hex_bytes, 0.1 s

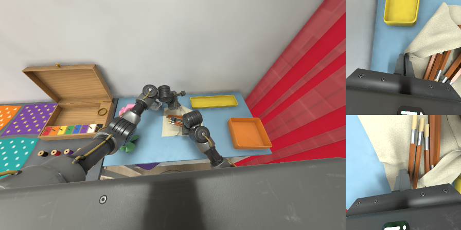R 70 670 329, -11 97 23, 4 -22 97, 0. L 38 642 501, 40 86 31, 1 34 -94, 2. Base. Head -5 57. Camera 688, 0 84 54, 100 0 0

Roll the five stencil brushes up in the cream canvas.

7FE846813800800800FFF800800800800800800F8A800800800800800
